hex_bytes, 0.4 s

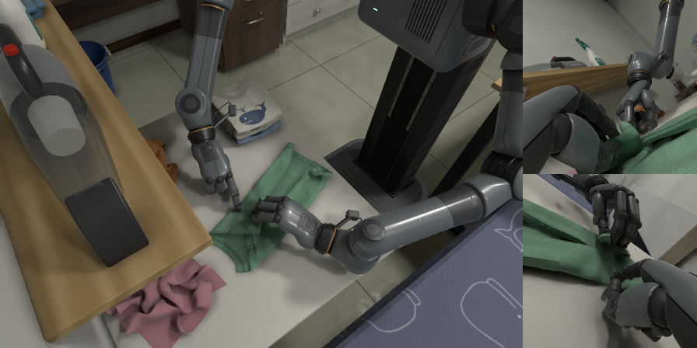R -88 755 479, 7 98 -18, 35 -19 -92, 0, tips 35 78 94, 30 112 120, 6 40 65, -13 37 59. L 5 711 394, -74 59 34, 54 81 -24, 0, tips 17 -42 121, 24 -57 124, 6 -56 123, -13 -53 121. Base. Camera 1496, 0 82 57, 100 0 0

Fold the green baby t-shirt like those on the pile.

800800800800800800FFF8008008007F37EF8018008008008008008007F781D7EF7B97FE801FEF80280880D800800800800800800800800800800800800
